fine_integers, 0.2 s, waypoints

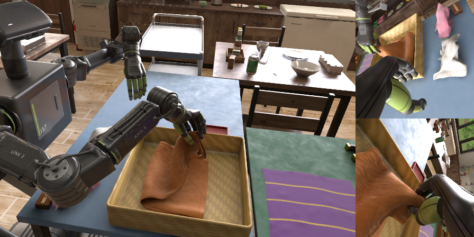R 582 -6 144, 46 -2 -89, 4 100 -1, 8, tips 17 39 123, 21 62 126, 4 61 125, -13 57 122, -28 59 109. L 315 219 170, 0 1 -100, -41 91 1, 52, tips 15 -14 124, 21 -80 125, 4 -80 125, -12 -81 122, -28 -83 109. Base. Camera 625 -737 667, -11 85 -52, 99 16 5
58216,-589,14417,475,26655,-235,761,1669,3872,12258,2058,6162,12551,371,6104,12452,-1280,5684,12176,-2803,5862,10946,31509,21894,16955,-6531,30714,99,5158,1490,-1371,12414,2111,-8010,12546,434,-8048,12524,-1219,-8130,12167,-2762,-8301,10918,0,0,0

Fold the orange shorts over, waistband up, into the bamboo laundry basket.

56334,-391,15605,481,26414,-179,14,1664,5251,11741,2021,5120,12195,435,5645,12320,-1276,5644,12168,-2799,5857,10947,31495,21893,16939,-6554,30705,92,5152,1504,-1338,12404,2112,-7994,12501,439,-8028,12520,-1225,-8165,12164,-2791,-8328,10903,4,0,0
